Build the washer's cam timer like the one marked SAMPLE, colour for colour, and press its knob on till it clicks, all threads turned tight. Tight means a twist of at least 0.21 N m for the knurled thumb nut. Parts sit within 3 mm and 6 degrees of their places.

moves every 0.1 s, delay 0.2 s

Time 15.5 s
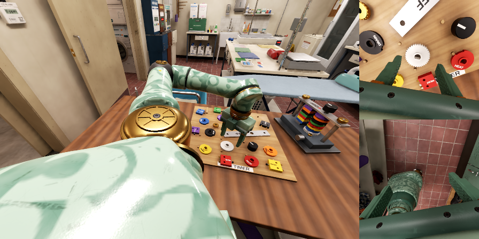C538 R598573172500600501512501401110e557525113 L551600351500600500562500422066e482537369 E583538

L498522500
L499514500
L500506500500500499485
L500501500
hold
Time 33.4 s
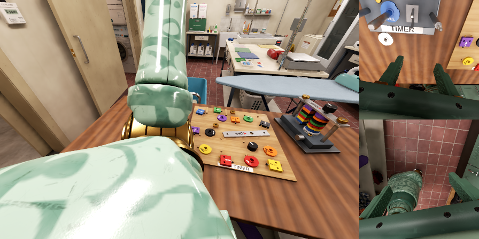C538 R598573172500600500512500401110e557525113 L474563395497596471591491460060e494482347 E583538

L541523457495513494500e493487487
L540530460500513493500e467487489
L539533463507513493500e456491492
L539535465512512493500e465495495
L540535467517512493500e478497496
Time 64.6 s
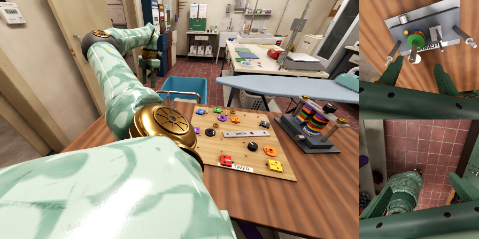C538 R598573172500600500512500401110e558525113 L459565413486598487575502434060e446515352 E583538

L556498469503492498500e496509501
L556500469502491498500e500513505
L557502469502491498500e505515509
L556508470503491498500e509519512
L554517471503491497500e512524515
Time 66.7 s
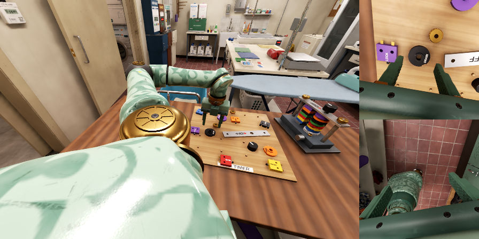C538 R598573172500600501512501401110e557525113 L536599374500600500596500473060e464537365 E583538

L499524499500502500500
L499521499
L500514499
L500507499
L500503500500500500487
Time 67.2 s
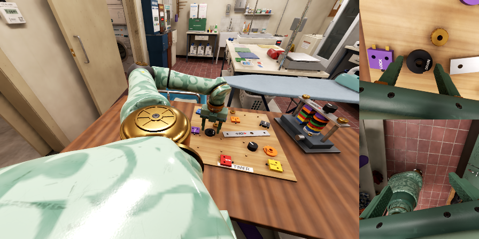C538 R597573172499600501512501401110e557525113 L536608373500600500595500470060e466537365 E583538

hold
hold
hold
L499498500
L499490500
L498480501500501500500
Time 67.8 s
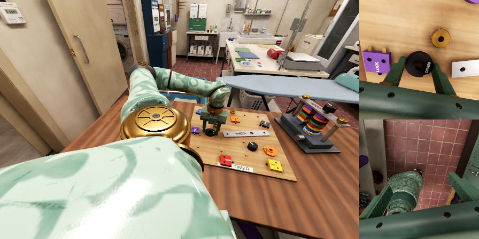C538 R598573172500600501512501401110e557525113 L536610373500600500595500470051e466538365 E583538

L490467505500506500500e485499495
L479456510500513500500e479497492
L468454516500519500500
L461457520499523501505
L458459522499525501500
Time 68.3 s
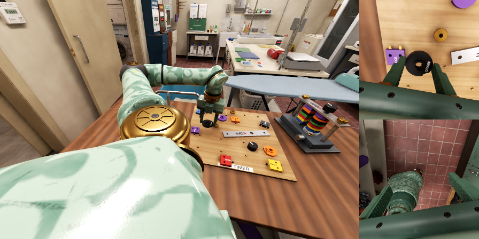C538 R598573172499600501512501401110e557525113 L530595376501600500591500458052e460537363 E583538

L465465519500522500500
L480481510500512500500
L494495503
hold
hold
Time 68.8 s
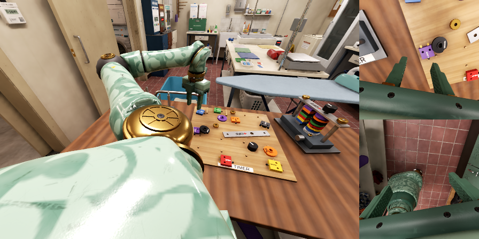C538 R598573172500600501512501401110e558525113 L514579384501600500573500431047e448529356 E583538

hold
L494494502500494500513
L488488506500487500500
L479480511500476500500
L471474515500468500500
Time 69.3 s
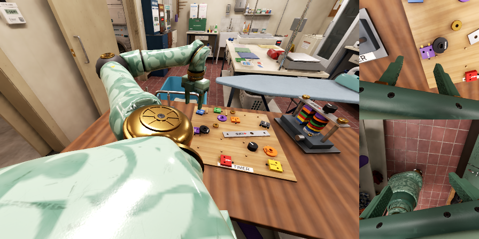C538 R598573172499600501512501401110e557525113 L513578385500600500577500436059e448529356 E583538

L464475519500463500500e485494488
L460480521500461500500e485498488
L458488523500460501500e487498489
L456493523500460501500e488500490
L454498524500460501500
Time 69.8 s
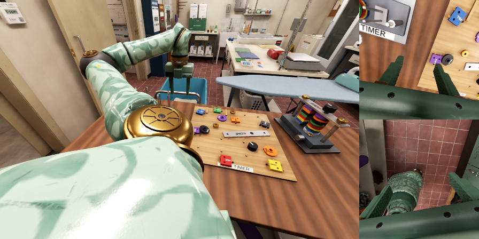C538 R598573172499600501512501401110e557525113 L496567394501600500600499492060e441526350 E583538

L453500524500461501500
L453501525501461501500
L454502525501461501500
L455502525501461500500e499505500
L457502523500464500500e502505503
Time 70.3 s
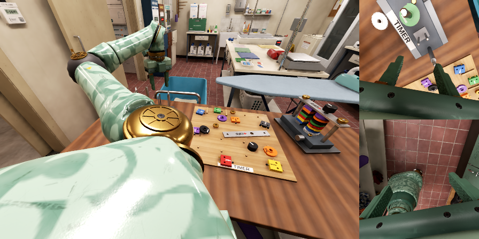C538 R598573172499600501512501401110e557525113 L472566406500600500580500561060e436526346 E583538

L467501517500472501500
L479501511501482501500
L490500506501491501500
hold
hold
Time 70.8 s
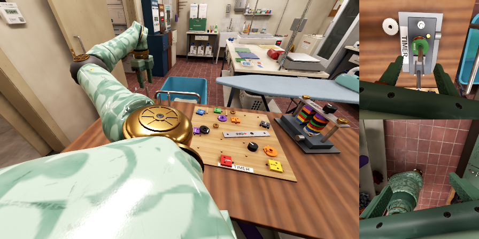C538 R598574172500600501512501401110e558525113 L454567415501600500540499592060e436528347 E583538

hold
L500505500501501503500
L500511500503501507500
L500520500506500512500
L499527500508500517500
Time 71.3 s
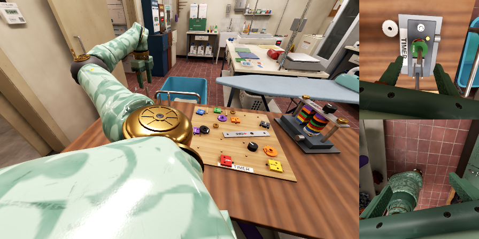C538 R598574172500600501512501401110e558525113 L454568415497600501539500592060e436528347 E583538

L500531501509500519500
L500532501509500519500e500502500
L500533500507501516500e503494502
L499531499504501511500e505493504
L500522499502500505500e504496504
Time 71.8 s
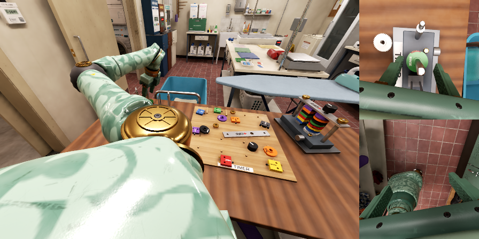C538 R598573172500600501512501401110e557525113 L454583415467593515539499592060e435532346 E583538

L500514500e502498502
L499506500
L499502499500500500487
hold
hold
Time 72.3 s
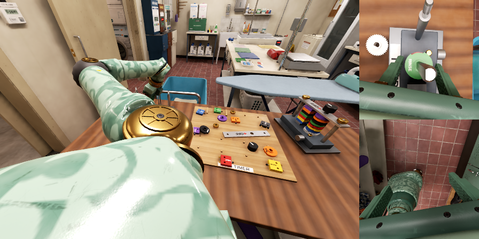C538 R598574172499600501512501401110e558525113 L454592415460590518540499592060e436530347 E583538

hold
L500498500
L500492500
L500485500499500499500
L500477500496500492500
L500472500493500485500
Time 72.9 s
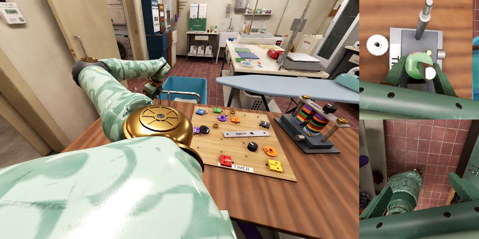C538 R598573172500600501512501401110e558525113 L454591415460590518540499592050e436529347 E583538

L500470500492500481500
L500471500492500480500
L500470500492500482500
L500470500494500485500e504492502
L500474500497500492500e504492502
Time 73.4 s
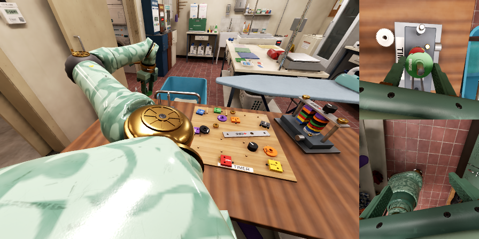C538 R598573172500600501512501401110e558525113 L454578415486599507540500592050e435525345 E583538

L500481500499500497500
L500489500
hold
hold
hold
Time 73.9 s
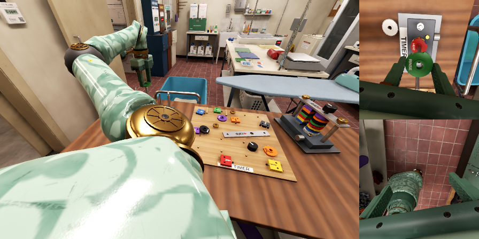C538 R598573172500600501512501401110e557525113 L454566415500600501540499592050e437521346 E583538

L507500492500500501500
L516499482
L528497469500501502500
L537497459500501502500
L542501453501501502500e488507489
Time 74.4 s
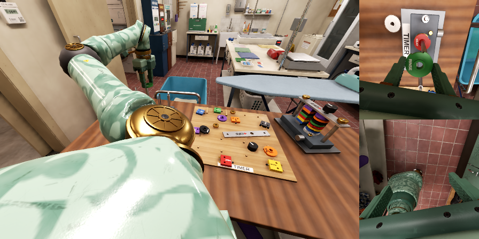C538 R598573172500600500512501401110e558525113 L459566410499600501540499592050e435521344 E583538

L543508452501501502500e492513494
L540521456500501503500e496518500
L536535460500500503500
L530547467500501502500
L524554472500501502500
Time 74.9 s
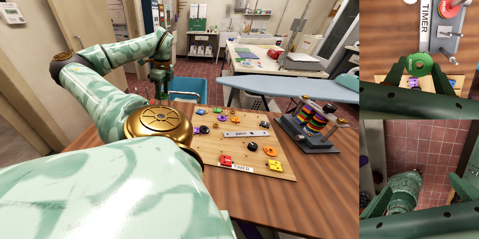C538 R598573172500600501512501401110e558525113 L480571388493600504542500591050e430525339 E583538

L522557476500501502500e507529509
L520557478501501502500e508529509
L514554484501501502500e507525507
L507547490e507519505
L503532496e504510503
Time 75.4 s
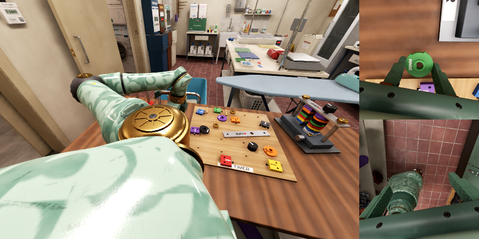C538 R598573172500600501512501401110e557525113 L493600374489599505543500590050e432540343 E583538

L501517499
hold
L499501500
hold
hold
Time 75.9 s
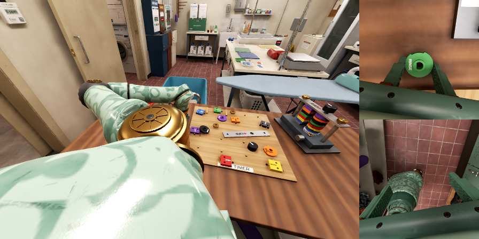C538 R598573172500600501512501401110e558525113 L494612373488599505543501590050e434545345 E583538

L500500500500500500510
hold
hold
hold
L499494500
L499485500
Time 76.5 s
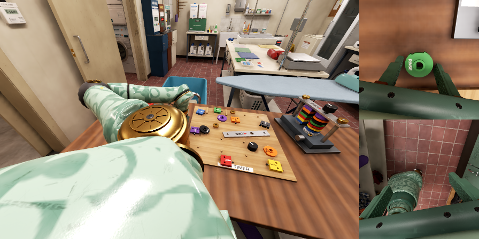C538 R598573172500600501512501401110e557525113 L494613373488599505543500590060e434545345 E583538

L497471503499504500500
L493456507498510500500
L488447513496518500500
L484444517494525501500e496466494
L480445520493529502500e500463495
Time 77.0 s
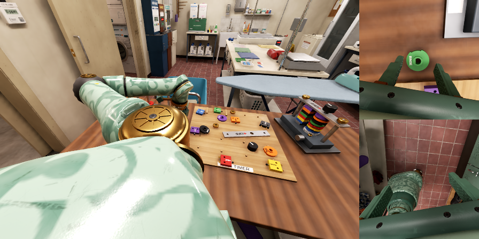C538 R598573172500600501512501401110e557525113 L493601374489599505549501587060e433538344 E583538

L478446522491530502500e503459495
L473451526491532502500e506459496
L467461533491534500500
L462475540493534498500
L459489544495532496500
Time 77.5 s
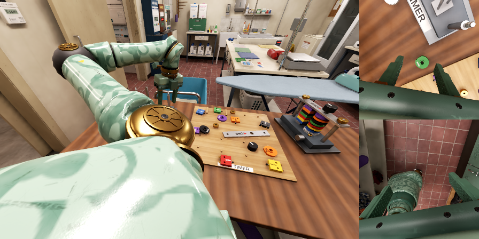C538 R598573172500600501512501401110e557525113 L482573385487599498585513551060e433519341 E583538

L459497546499530493500
L460501547503530490500e501510505
L465502541505525490500
L473502529503518494500
L484501517501511498500
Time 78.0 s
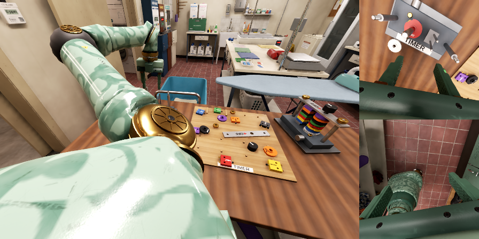C538 R598574172499600501512501401110e557525113 L462566407495600497600505496060e436513342 E583538

L493501507
L498501502501501501500
hold
hold
Le501495499
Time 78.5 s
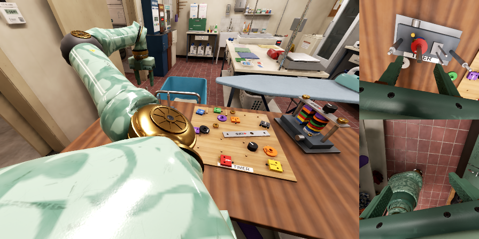C538 R598573172500600501512501401110e557525113 L454567415500600500597500477060e438515345 E583538

Le506484498
Le511475498
Le514472498
Le517473499
L499500499e519475500
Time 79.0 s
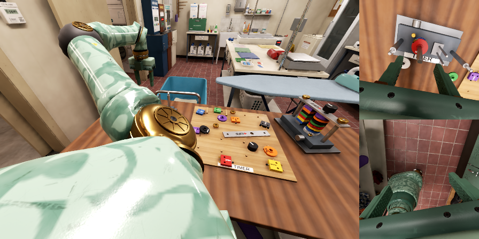C538 R598573172500600500512501401110e558525113 L454567415500600500597500477060e441509344 E583538

Le522476501
Le524478502
L499499500e526480503
Le527483505
L499500500e529486506
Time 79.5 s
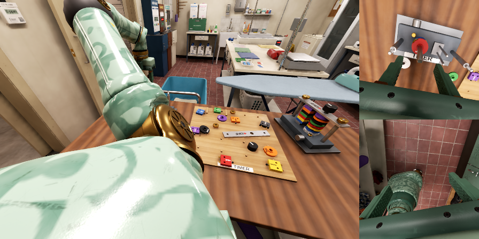C538 R598573172500600501512501401110e557525113 L454567415500600500597501477060e451496345 E583538

Le530489506
Le530491507
Le531494508
Le531497508
Le531501509
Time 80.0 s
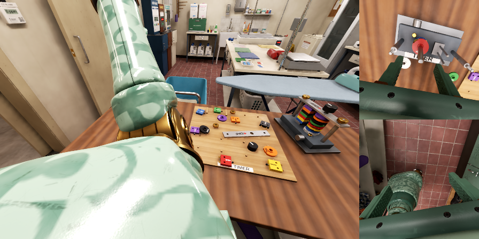C538 R598573172500600501512501401110e557525113 L454567415500600500597501477060e466489348 E583538

L500499500e531504509
Le531507510
Le530510511
L499500500e529513511
L499500499e528516511
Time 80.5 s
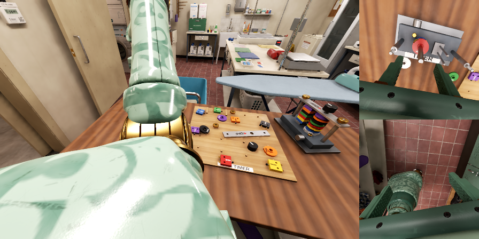C538 R598573172500600501512501401110e557525113 L454567415500600500597500477060e483489353 E583538

L500501500501499499500e524515509
L500506500504500498500e514507504
L499514500509500498500
L500524500516500496500
L501530501521500495500
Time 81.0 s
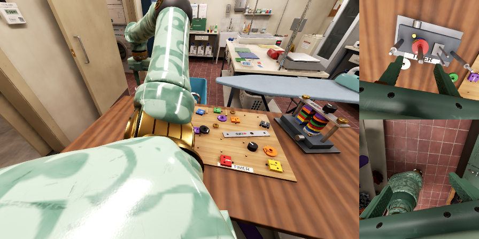C538 R598574172500600501512501401110e557525113 L454568415501600503597500477060e495496357 E583538

L500534501523500494500
L500535500521500495500e468488491
L499536499514499497500e468499497
L500534499508499499500e474507503
L501525500e483508504
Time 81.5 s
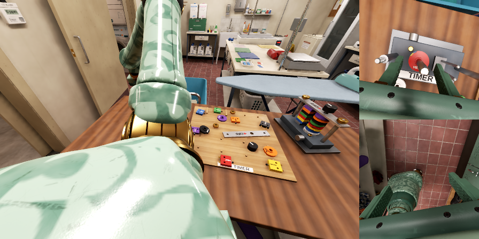C538 R598574172499600501512501401110e558525113 L454584416509593536597500477060e487489353 E583538

L500515500e491506503
Le497503502
L500501499500500500487
hold
hold
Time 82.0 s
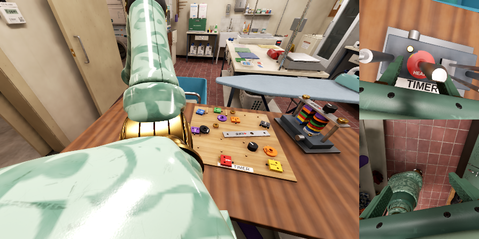C538 R598573172500600501512501401110e557525113 L454595415509590543598501478060e479492354 E583538

hold
L498498500
L498493500
L497485500499500501500
L497476500497500501500
L497470501493500502500
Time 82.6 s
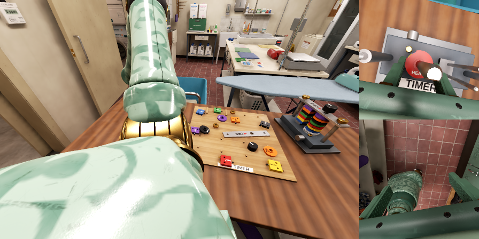C538 R598574172499600500512501401110e557525113 L455594415510590543597500478051e480492354 E583538

L497469500487500504500
L497471500482500506500
L497473500480499506500
L497474500480499506500
L497472500484499505500
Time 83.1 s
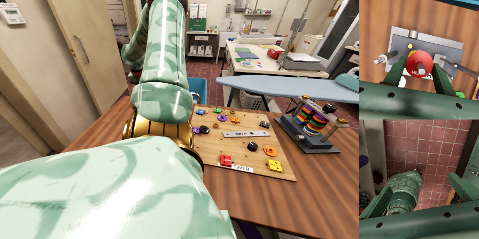C538 R598574172499600501512501401110e557525113 L455580415506597523597500477051e492491354 E583538

L497472500488499504500
L497476500
L497483500498500502500e503500499
L498491499
hold
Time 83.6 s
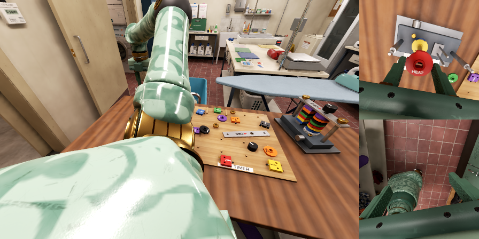C538 R598574172500600501512501401110e557525113 L454567415500600502597500478051e495496357 E583538

L500499500
hold
hold
Le488491495
L500500500e477484490
Le472483489
